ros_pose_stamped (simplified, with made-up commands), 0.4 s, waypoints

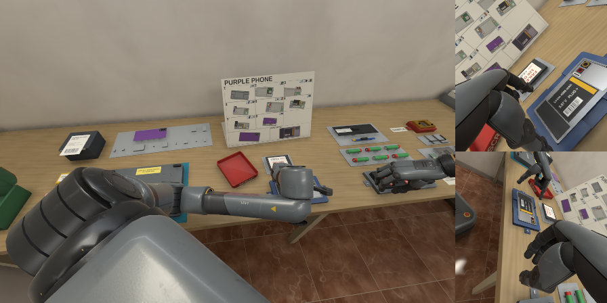R 651 -222 100, 0 -1 -100, -24 97 -1, 21, tips 17 28 124, 25 66 125, 6 66 125, -14 66 121. L 483 73 57, 0 -1 -100, -87 -49 1, 66, tips 17 10 123, 29 -101 125, 6 -44 75, -13 -40 67. Base. Head 36 49. Camera 114 45 607, 53 38 -76, 59 -81 0
right_pose: {position: {x: 0.6507, y: -0.2219, z: 0.0998}, orientation: {x: -0.119, y: 0.993, z: -0.003, w: 0.001}}
right_gripper: {position: 0.0213}
right_thumb: {thumb_x: 0.0170, thumb_y: 0.0278, thumb_z: 0.1238}
right_index: {index_x: 0.0252, index_y: 0.0657, index_z: 0.1250}
right_middle: {middle_x: 0.0056, middle_y: 0.0656, middle_z: 0.1249}
right_ring: {ring_x: -0.0143, ring_y: 0.0660, ring_z: 0.1212}
left_pose: {position: {x: 0.4832, y: 0.0734, z: 0.0568}, orientation: {x: 0.864, y: -0.504, z: 0.003, w: 0.005}}
left_gripper: {position: 0.0657}
left_thumb: {thumb_x: 0.0170, thumb_y: 0.0097, thumb_z: 0.1227}
left_index: {index_x: 0.0286, index_y: -0.1014, index_z: 0.1250}
left_middle: {middle_x: 0.0056, middle_y: -0.0437, middle_z: 0.0747}
left_ring: {ring_x: -0.0131, ring_y: -0.0403, ring_z: 0.0670}
base: {forward: 0.0000, left: 0.0000, turn_left: 0.000}
head: {pan: 0.627, tilt: 0.856}

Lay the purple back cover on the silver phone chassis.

right_pose: {position: {x: 0.6505, y: -0.2214, z: 0.1000}, orientation: {x: -0.119, y: 0.993, z: -0.003, w: 0.001}}
right_thumb: {thumb_x: 0.0172, thumb_y: 0.0286, thumb_z: 0.1239}
right_index: {index_x: 0.0249, index_y: 0.0655, index_z: 0.1251}
right_ring: {ring_x: -0.0147, ring_y: 0.0658, ring_z: 0.1212}
left_pose: {position: {x: 0.4654, y: 0.2001, z: 0.0683}, orientation: {x: 0.880, y: -0.474, z: 0.009, w: 0.005}}
left_gripper: {position: 0.0392}
left_thumb: {thumb_x: 0.0171, thumb_y: -0.0092, thumb_z: 0.1151}
left_index: {index_x: 0.0272, index_y: -0.0837, index_z: 0.1175}
left_middle: {middle_x: 0.0056, middle_y: -0.0437, middle_z: 0.0746}
left_ring: {ring_x: -0.0130, ring_y: -0.0405, ring_z: 0.0670}
base: {forward: -0.0001, left: 0.0000, turn_left: 0.000}
head: {pan: 0.625, tilt: 0.856}
